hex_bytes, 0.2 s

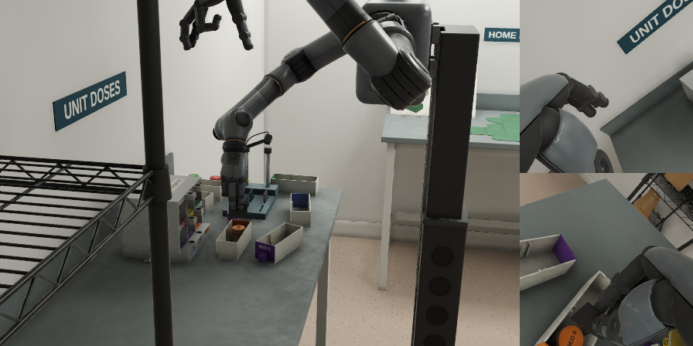R -57 656 1728, -1 100 0, -9 0 -100, 0, tips 17 39 123, 24 54 125, 6 54 125, -14 43 56. L -81 183 1368, 0 100 0, 98 0 -21, 96, tips 17 13 122, 29 -106 123, 6 -107 125, -13 -40 67. Base. Camera 771, 0 31 95, 100 0 0

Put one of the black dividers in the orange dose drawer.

7E38CA82880680193CFFF800800800800800800800800800800800800800800800800800800000800800800800800800800800800800800800800800800
